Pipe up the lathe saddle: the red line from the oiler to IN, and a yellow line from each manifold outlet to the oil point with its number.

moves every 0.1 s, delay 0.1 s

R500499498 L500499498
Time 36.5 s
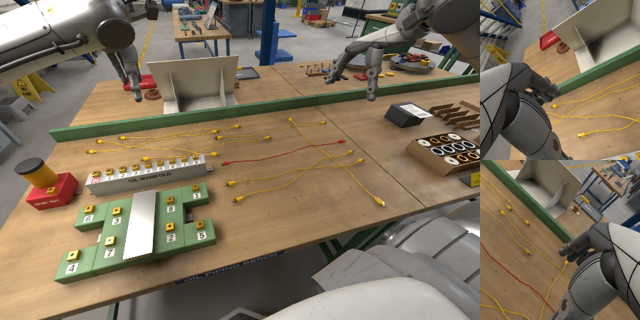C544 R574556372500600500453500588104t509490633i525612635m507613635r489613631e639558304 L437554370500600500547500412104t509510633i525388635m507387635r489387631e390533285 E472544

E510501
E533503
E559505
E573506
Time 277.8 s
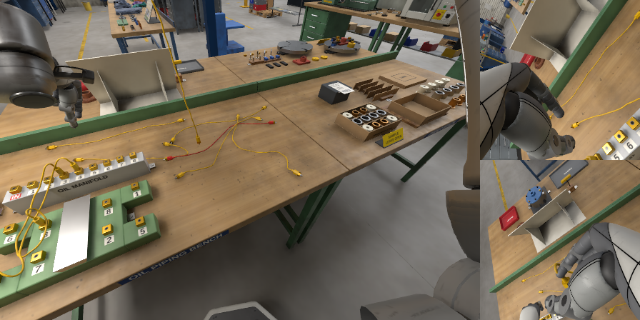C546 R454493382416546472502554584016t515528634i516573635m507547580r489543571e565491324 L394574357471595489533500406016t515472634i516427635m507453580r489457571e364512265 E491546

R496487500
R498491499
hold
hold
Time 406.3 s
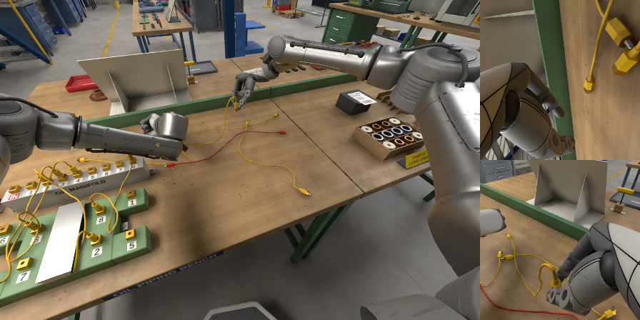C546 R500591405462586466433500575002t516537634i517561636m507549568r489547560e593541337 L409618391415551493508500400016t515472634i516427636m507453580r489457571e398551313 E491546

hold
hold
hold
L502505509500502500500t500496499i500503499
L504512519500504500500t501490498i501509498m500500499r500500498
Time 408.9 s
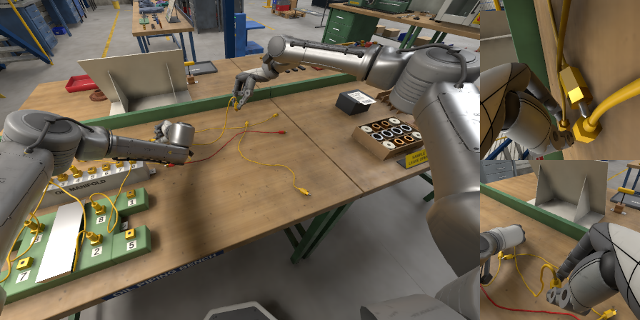C546 R500591406462586465433500574002t516537634i517561636m507549568r489547560e593541337 L412634405414551501499501400007t516466635i516434637m507453580r489457571e407563318 E491546

Lt501493500i501510499
Lt501492498i502510497
R499499499 Lt502482493i504520492m500500497r500500498
Lt503472488i505529486r500500497
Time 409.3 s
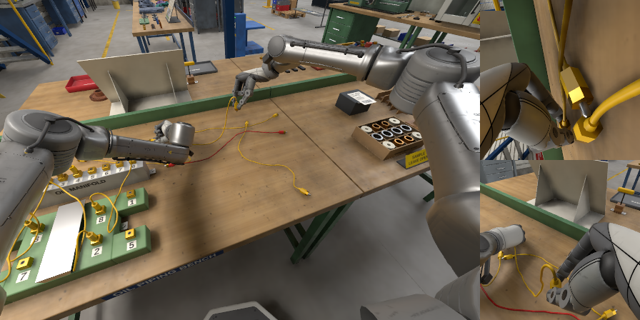C546 R500591406462586465433500574002t516537634i517561636m507549568r489547560e593541337 L412634405414551501499500400004t516464636i517436637m507453580r489457571e407563318 E491546

Lt503470487i506532485m500500496r500500497
Lt503471488m500500497r500500497
Lt503472489m500500497r500500497
Lt503472489i506532485m500500497r500500497
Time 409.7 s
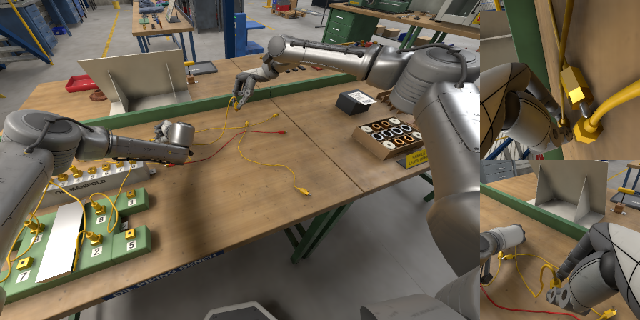C546 R500591406462586465433500574002t516537634i517561636m507549568r489547560e593541337 L412634405414551501499501400000t517461634i517437637m507453575r489456567e407563318 E491546

Lt503472488m500500497r500499497
Lt503468485i507537481m500500497r500499497
L499501497t504465483i508540478m500500497r500499497
L499498497t504464482m500500497
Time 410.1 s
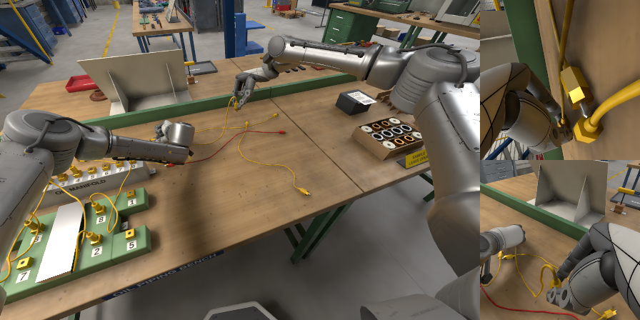C546 R500591406462586465433500574002t516537634i517561636m507549568r489547560e593541337 L412634405414551501499500400000t517461634i517437637m507453572r489455563e407563318 E491546

R499498498 L499490497t504464482i508541477m500499497r500499498
R499497496 L499480497500499499500t504464482
R499494492 L499472494501499496500t503471488i507535483m500499498r500499499
R498491487500501500500 L499469489501499492500t502479492i505527488m500499498r500499499e483479494
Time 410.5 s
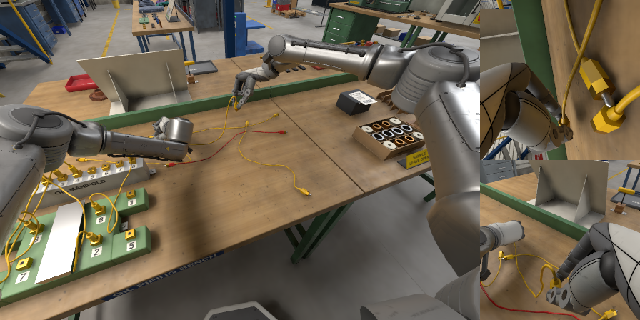C546 R500591405462586465433500574002t516537634i517561636m507549568r489547560e594540336 L412628404415553500500500400000t517461634i517437637m507452568r489454560e405560317 E491546

R496486481 L497468483502498488500t501482493i504524490r500499499e476475490
R495483476500501500500 L496469479502497485500t502477491i505527488
R494482474500501500500 L496470478502496483500t503472489i504530486
R494481473500502500500t504522492i504479492 L496471477503496482500t504469486i502533483m500501501
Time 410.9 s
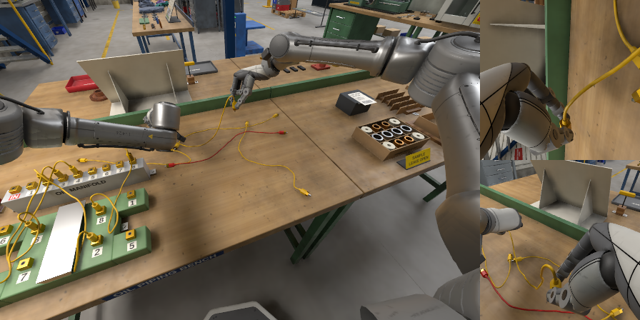C546 R498586397461586466434500575002t516537634i517561636m507549568r489547560e598536334 L411616397426568500503503400002t516462634i520438636m507451567r489453559e394550311 E491546

R495481473t505526490i505475490 L496471476503496481500t504465484i505536481r500500501
R494480473500501500500t505529488i506472487e506481492 L496471476502497481500t505462481i507538478m500500501e471482474
R494480473500501500500t505532486i506468485 L496471476502497481500t505462482e473482473
R494480473500502500500t505531487i506470486 L496471476503496481500t505462482
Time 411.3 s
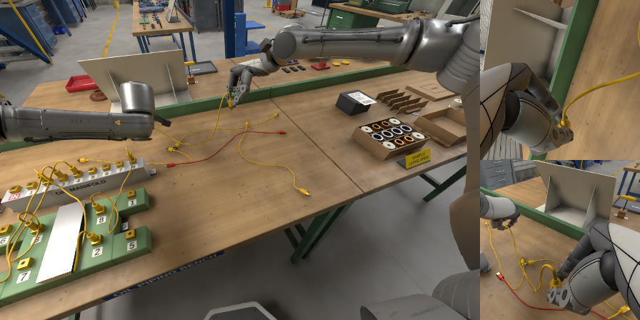C546 R496577386460586467436500577002t516537634i517561636m507549568r489547560e603527330 L411605388448585501508506401001t516462634i518439636m507451568r489453560e380541300 E491546

R495481473t504525490i504476489r500500499 L496472476502496482500t505462481i508538479
R495481473500501500500t505529488i506472487 L495472476502497482500t505462481
R495481473499501500500t505532486i505468484 L496472476502497481500t505462481
R495481473499501500500t505529488i503472487e503484492 L496472476503496481500t505462482
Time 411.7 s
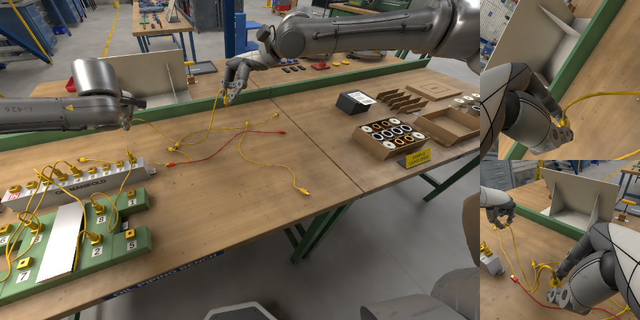C546 R493569375460586468438500578002t516537634i518561636m507549568r489547559e606519325 L410593378472596503515507401001t516462634i517438636m507451568r489453560e369535287 E491546

R494481473500501501500t505532486i506469485r500500501 L496472476503496481500t505463482
R495481473500502501500t506531487i506470486 L495473477502497482500t505462482
R496483475t505525490i504476489m500500499 L496476479502497483500t505462482
R496485479t505529488i505472487 L497479481502498485500t505462482
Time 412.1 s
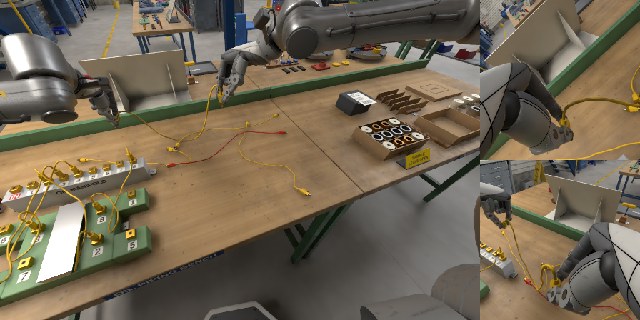C546 R491561363458586469440500580002t516537634i517561636m507549568r489547560e608512321 L409582368499600507522507403001t516462634i517438636m507451568r489453560e360531271 E491546

R497489485500501500500t506532486i506469485m500499500 L498484486501498489500t504466484i507535482
R499493491t505525490i504475489r500500499 L499490492500499494500t504467485i507534483
R500497495t504520493i502481493 L500495496500500497500t503475490i505527488m500500499r500500499
Ri503481493 Lt502482494i503520492
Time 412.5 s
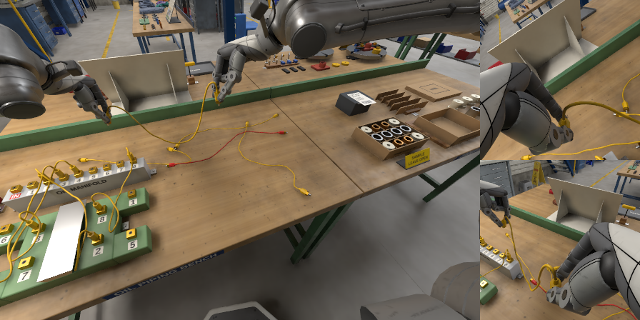C546 R490557358458586470441499581001t516537634i517561636m507548567r489547560e609509319 L409576364513599508525505403001t516462634i517438636m507451568r489453560e356529261 E491546

Lt502482494
Lt503481493
Lt503480493
Lt503481493m500500501
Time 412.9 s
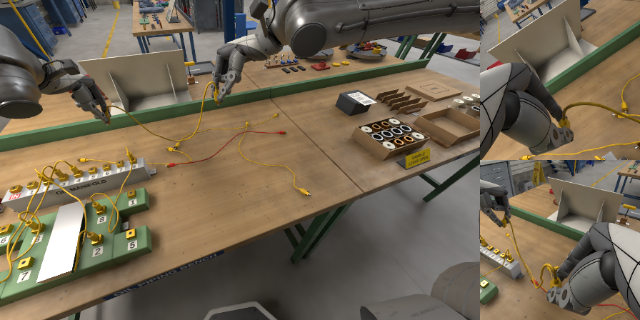C546 R490557358458586470441500581002t516538634i517562637m507548567r489547559e609509319 L409576363513599508524505403002t516463635i517438636m507451567r489453559e356528260 E491546

R502499499 L502499499t503481493r500500501
Lt503481493
L502499499t503480493
Lt503480494
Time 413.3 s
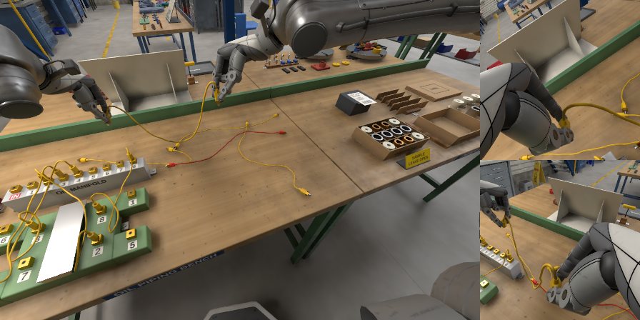C546 R490557358458586470441500581002t516538634i517562637m507548567r489547559e609509319 L409576363513599508524505403002t516463634i517438636m507451568r489453560e356528260 E491546

Lt503480493
Lt503480493
Lt503480493
Lt503480493
Lt503480493 B500503502
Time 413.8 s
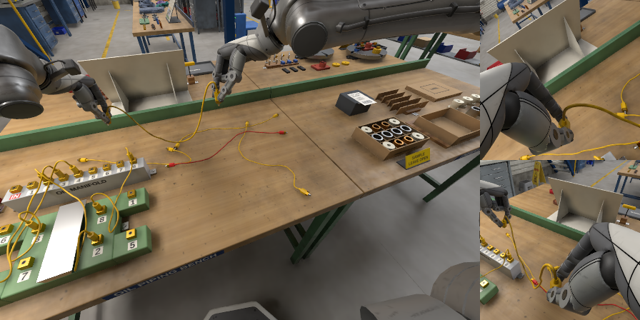C546 R490557358458586470441500581002t516538634i517562637m507548567r489547559e609509319 L409576363513599508524505403002t516463635i517438636m507451568r489453560e356528260 E491546

Lt503480493 B499513507
Lt503480493 B497528514
Lt503480493 B496541521
Lt503480493 B495551527
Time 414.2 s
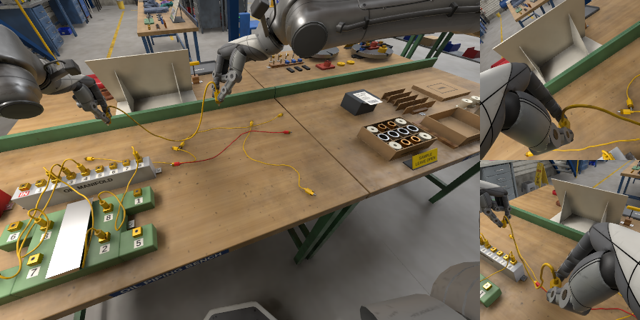C546 R489557358457585470441499581002t516538634i517562637m507548567r489547559e607509318 L409576363512599508524505403002t516463635i517438636m507451568r489453560e353528260 E491546

Lt503480493 B494557530
Lt503480493 B493558530
R503499498500500500500 Lt503480493 B494554528
Lt503480493 B495548525
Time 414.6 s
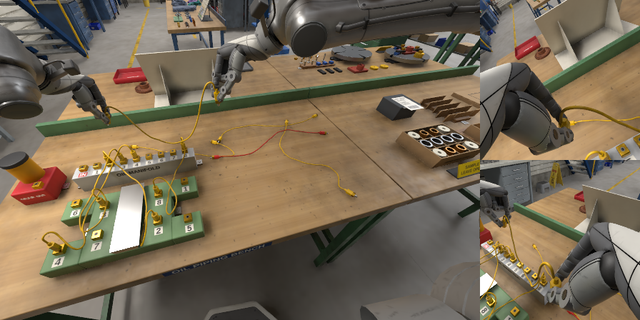C546 R490557358458586470441500581002t516538634i517562637m507548567r489547559e610509319 L409577363514599508525505403002t516463635i517438636m507451568r489453560e357528260 E491546

Lt503480493 B496538520
Lt503480493 B497524514
Lt503480493 B499510506
Lt503480493
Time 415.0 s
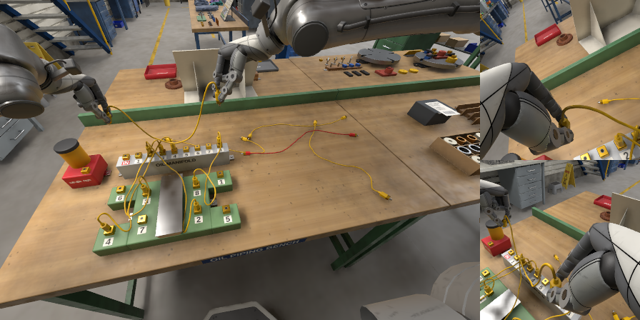C546 R491557358459586470441500581002t516538634i517562637m507548567r489547559e612509319 L410577364514599509524505403002t516463635i517438636m507451568r489453560e358528261 E491546

Lt503480493
Lt503480493
Lt503480493
Lt503480493
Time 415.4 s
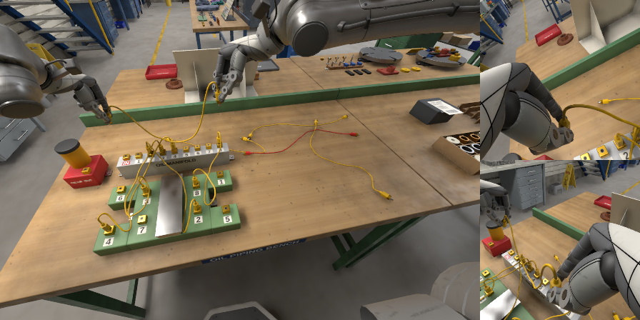C546 R490557358458585469441500581002t516538634i517562637m507548567r489547559e608509318 L409576363513599508524505403002t516463635i517438636m507451568r489453560e355528260 E491546

hold
hold
hold
hold
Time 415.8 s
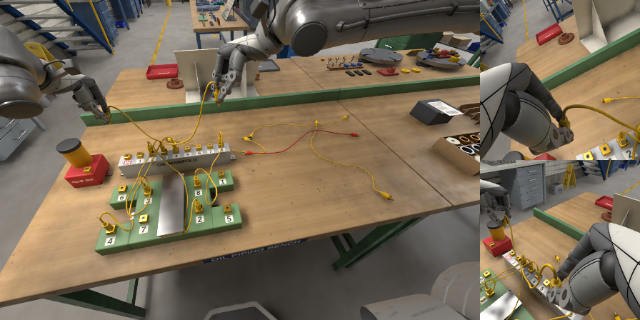C546 R490557358459586470441500581002t516538634i517562637m507548567r489547559e610509319 L409576363514599508524505403002t516463635i517438636m507451568r489453560e356528260 E491546

hold
hold
hold
L500503499500500498500
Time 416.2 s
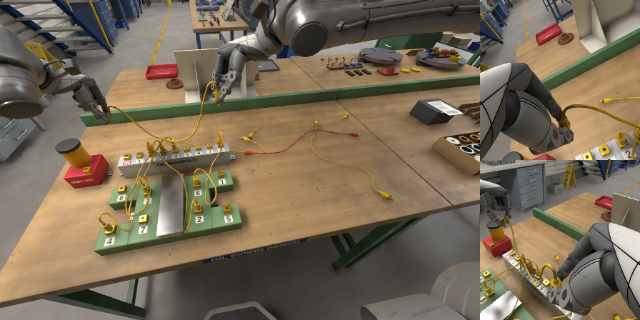C546 R490557358458586470441500581002t516538634i517562637m507548567r489547559e609509319 L409576363513599508524505403002t516463635i517438636m507451568r489453560e356528260 E491546

R501499499500501500500 L500509498501499496500
R500499499 L499516498502498492500
R499499498500502500500 L498523498502498489500
R499500498500502500500 L497530498502497486500
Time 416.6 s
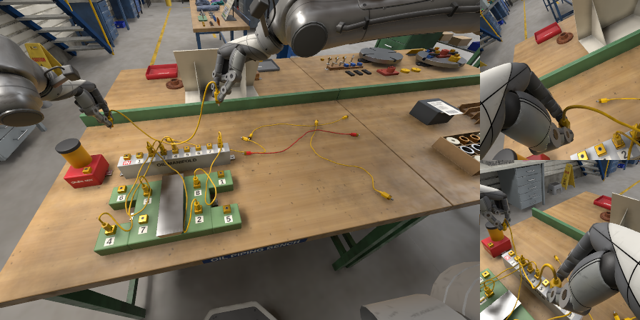C546 R490557358458586470442500581002t516538634i517562637m507548567r489547559e609509319 L409580363520598510526504404002t516463635i517438636m507451568r489453560e355531259 E491546

R500500499500503500500 L497534497503497484500t503480493
R500500499 L497532497503497484500t503478492i504521491
R500499498500502500500 L498527498503497487500t504475490i505525489
L499519498502498491500t503476491i504523490
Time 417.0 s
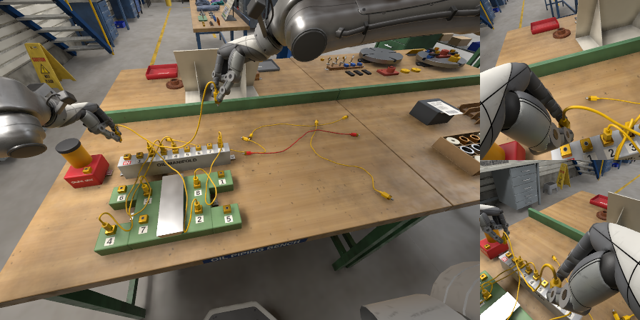C546 R489557358457586471444500583002t516538634i517562637m507548567r489547559e609508319 L409594363540590514531501405002t516463635i517438636m507451568r489453560e352538253 E491546

R501500499500501500500 L500512498501499494500t503480493i504519493
L500505499t503480493
Lt503481493i499520492
hold
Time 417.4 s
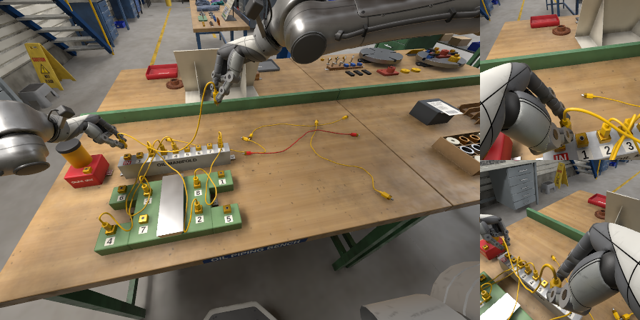C546 R489557358457586472446500584002t516538634i517562637m507548567r489547559e609508319 L408600363548586517533500405002t516463635i521438637m507451568r489453560e351542252 E491546

hold
hold
hold
hold
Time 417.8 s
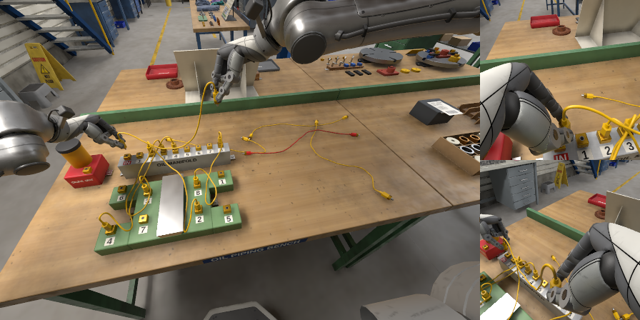C546 R489557358457586472446500584002t516538634i517562637m507548567r489547559e609508319 L408600363548586517533500405002t516463634i518438636m507451568r489453560e351542252 E491546

L508504501502500500500
L515509503503500500500
R501499499 L518511505503500500500t504478492i503521491
L517511504503500501500t504480493i503519492e502515512
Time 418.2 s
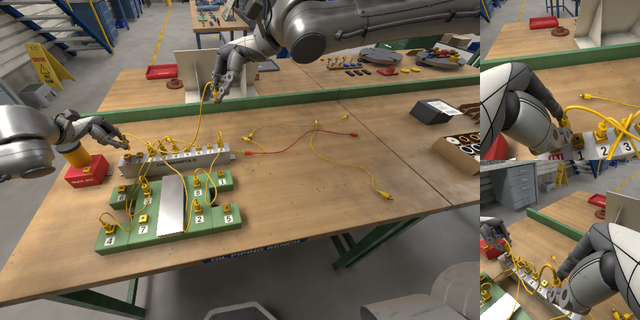C546 R489557358457586472446500584002t516538634i517562637m507548567r489547559e609508319 L411602364548585519533502405002t516463634i518438636m507451568r489453560e351545253 E491546

L511509502i503519493
L504506500
L501505499
L501505499
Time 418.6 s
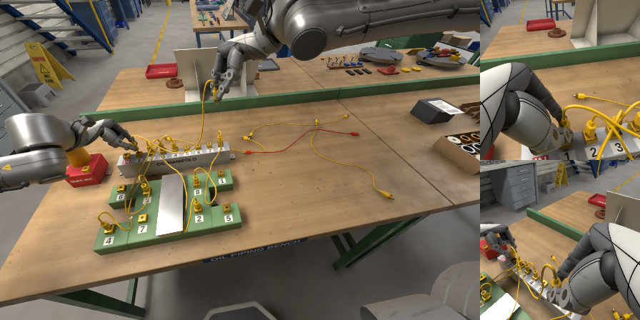C546 R489556358457586472446500584002t516538634i517562637m507548567r489547559e609508318 L416605365548585521533505406002t516463634i517438636m507451568r489453560e352549256 E491546

L501504499
L501503499
Lt504479493i504522492
Lt505475490i505525489
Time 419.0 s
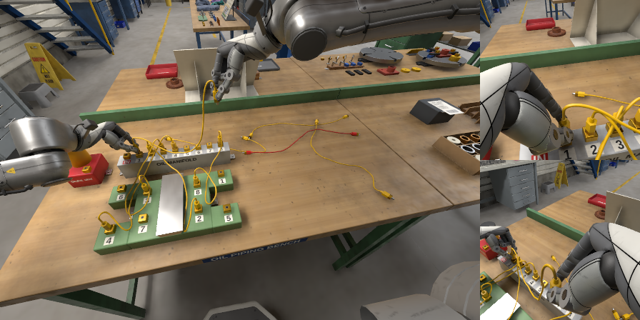C546 R489556358457586472446500584002t516538634i517562637m507548567r489547559e609508319 L416607365548585521532505406002t516462634i517438636m507451568r489453560e352550257 E491546

L500502499t505472489i506529487
Lt506468486i507532484
Rt504519494i504479492r500500501 Lt506465484i507535482
Lt507462481i508538479
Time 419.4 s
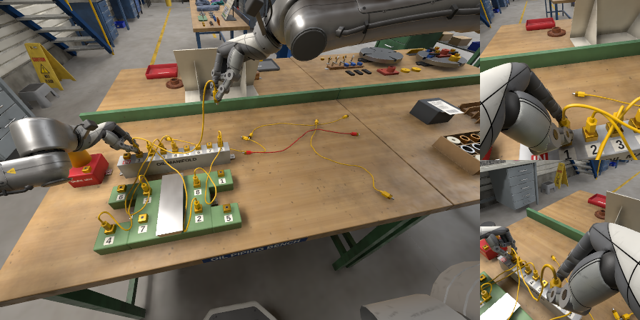C546 R489556358457586472446500584002t516538634i517562637m507548567r489547559e609508319 L416607366548585521532505406001t516462634i517439636m507451568r489453560e352550257 E491546

L501502499t507462481
L501504499t507462481
L501507499t506463482
L500509499t506463482
